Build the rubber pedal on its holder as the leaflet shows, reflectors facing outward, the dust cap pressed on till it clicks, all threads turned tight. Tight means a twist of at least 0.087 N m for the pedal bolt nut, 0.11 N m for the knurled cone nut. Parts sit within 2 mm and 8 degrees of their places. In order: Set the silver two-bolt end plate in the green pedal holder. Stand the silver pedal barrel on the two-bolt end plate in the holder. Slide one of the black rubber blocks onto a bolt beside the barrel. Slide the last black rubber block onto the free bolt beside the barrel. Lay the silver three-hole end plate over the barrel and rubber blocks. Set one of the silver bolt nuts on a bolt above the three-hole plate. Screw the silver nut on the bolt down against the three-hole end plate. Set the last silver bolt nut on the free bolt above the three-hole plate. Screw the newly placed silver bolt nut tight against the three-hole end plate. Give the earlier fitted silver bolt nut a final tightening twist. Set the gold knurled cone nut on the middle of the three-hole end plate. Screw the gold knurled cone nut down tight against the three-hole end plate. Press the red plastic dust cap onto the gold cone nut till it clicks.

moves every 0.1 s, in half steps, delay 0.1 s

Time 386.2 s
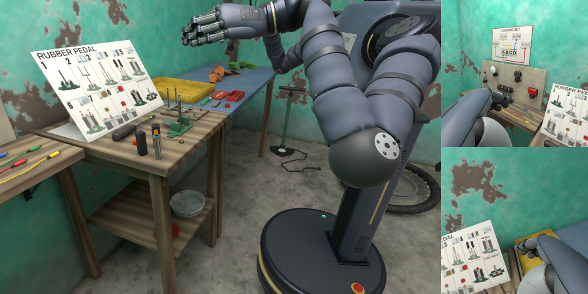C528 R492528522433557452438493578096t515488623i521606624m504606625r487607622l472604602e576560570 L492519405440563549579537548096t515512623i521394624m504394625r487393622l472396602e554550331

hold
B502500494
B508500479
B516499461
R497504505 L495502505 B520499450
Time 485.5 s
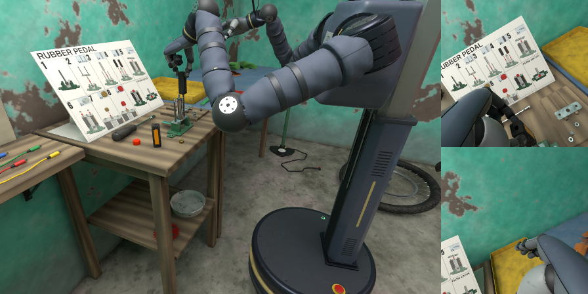C528 R497528545426557464452493588096t515488623i521606624m504606625r487607622l472604602e588560577 L468550466503598519592505462009t515471624i515437625m507455563r490457556l478458551e507555388

hold
L500502500
R500500500 L500504500
L500506498
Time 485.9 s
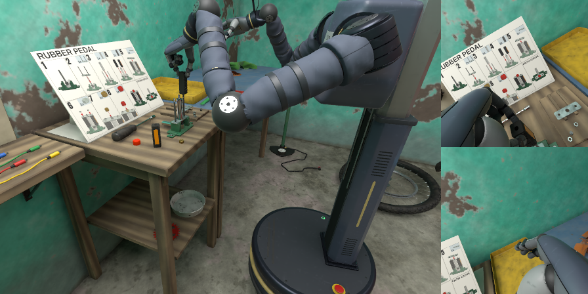C528 R497528545426557464452493588096t515488623i521606624m504606625r487607622l472604602e588560577 L468551466503598519592505462009t515471624i516437625m507455563r490457556l478458551e507555387

L500506498t501490498
L500506500
L500506502
hold
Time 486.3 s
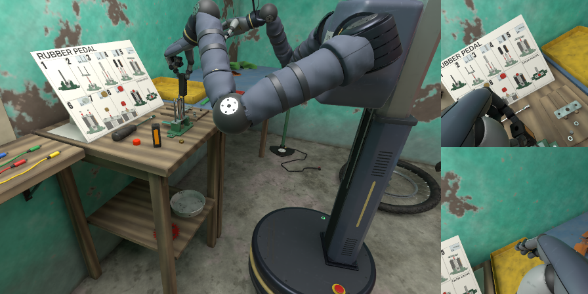C528 R497528545426557464452493588096t515488623i521606624m504606625r487607622l472604602e588560577 L468552466503598519592505462009t515471624i516438625m507455563r490457556l478458551e508555386

hold
hold
L500510500
L498524500
L498538500
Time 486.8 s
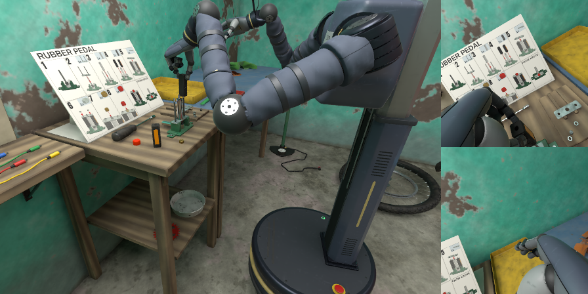C528 R497528545426557464452493588096t515488623i521606624m504606625r487607622l472604602e588560577 L468553466503598519592505462009t515471624i516437625m507455563r490457556l478458551e508556386

L500546498
L500550498
L500548500
L500542500t502490497i501510497
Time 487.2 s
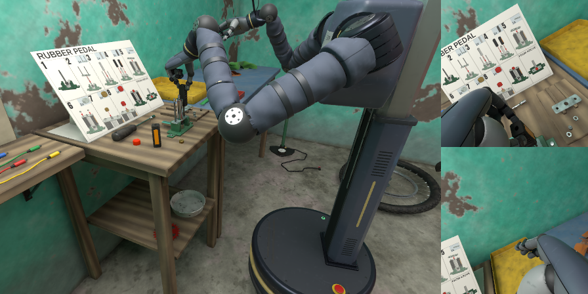C528 R497528545426557464452493588096t515488623i521606624m504606625r487607622l472604602e588560577 L468563466503598519592504462009t515471624i516437625m507455563r490457556l478458551e511561384

L500536500
L500526500
L500518500
hold
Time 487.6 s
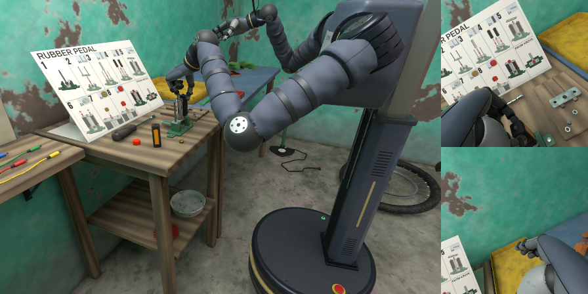C528 R497528545426557464452493588096t515488623i521606624m504606625r487607622l472604602e588560577 L468571466503598519592504462009t516471624i515437625m507455563r490457556l478458551e514565382

hold
L500502500
hold
L502502500500500498500t501493499i501508498
Lt500497499i500503499
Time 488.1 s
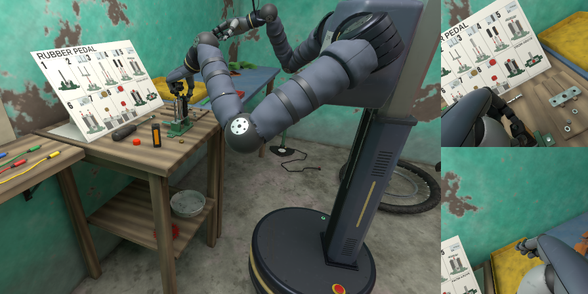C528 R497528545426557464452493588096t515488623i521606624m504606625r487607622l472604602e588560577 L468572466503598519592505462009t516471624i515437625m507455563r490457556l478458551e515566382

L500502500t500501500i500499500
Lt500502500i500498500
Lt500503500i500497500
Lt500504500i500496500
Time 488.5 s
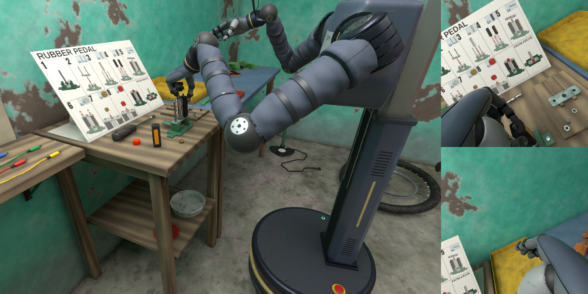C528 R497528545426557464452493588096t515488623i521606624m504606625r487607622l472604602e588560577 L468572466504598519592504462012t516473624i515435625m507455563r490457556l478458551e515565382

Lt500505500i500493500m500501505r500502504l501502503
Lt500504500m500502507r500501504l500501503
Lm500501507r500502507l500502505
Lm500500506r500500504
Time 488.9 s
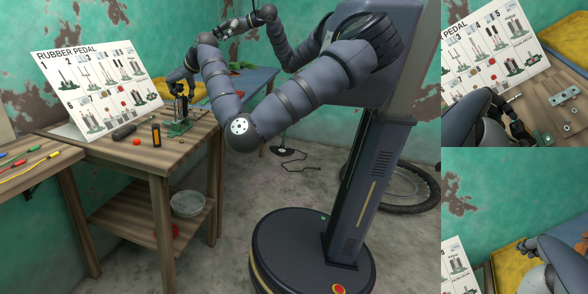C528 R497528545426557464452493588096t515488623i521606624m504606625r487607622l472604602e588560577 L468572466504598519592504462020t516478624i515428625m507457569r490458560l478459554e515566382

L500496500r500499503
L500476498r500500502l501500502
L496460493502496500500r500500502
L481468457508482498500l501500502
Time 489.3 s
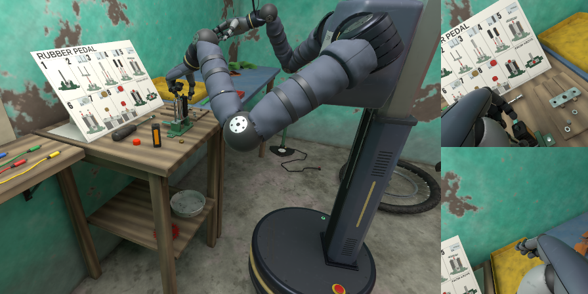C528 R497528545426557464452493588096t515488623i521606624m504606625r487607622l472604602e588560577 L468569466504598519593504462021t516478624i515427625m507457573r490459564l478461558e514565383

L466486418513468495500r500501501
L456506395517462492500m499500501r500501501l500500501
L453522392519460493500
L456534395519460495500
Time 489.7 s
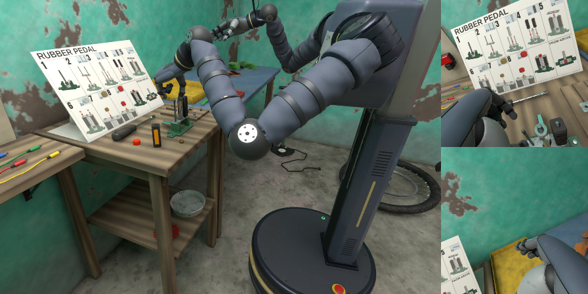C528 R497528545426557464452493588096t515488623i521606624m504606625r487607622l472604602e588560577 L460567448502595530599502486021t516478624i515427625m506457574r490460566l479461559e517565374

L460538403517462496500e547518439
L469532423512468497500
L479522446508478500500
L489512474504490501500
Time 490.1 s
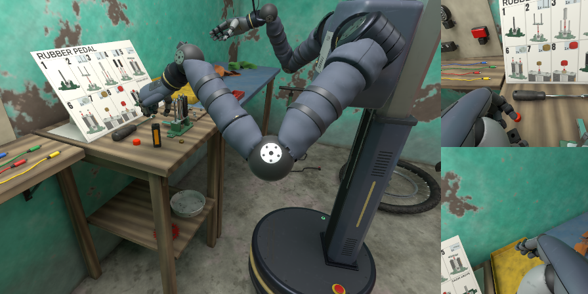C528 R497528545426557464452493588096t515488623i521606624m504606625r487607622l472604602e588560577 L452574430495591541599500512021t516478624i515427625m506457574r490460566l478461559e527569362

hold
hold
hold
hold
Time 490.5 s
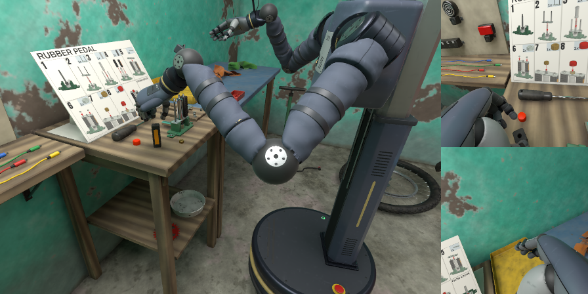C528 R497528545426557464452493588096t515488623i521606624m504606625r487607622l472604602e588560577 L451575428494591542599500515021t516478624i515427625m506457574r490460566l478461559e529570360

L500500500
L500506500500494500500
L504516499500484500500
L506522499500482500500
L504524499500488500500
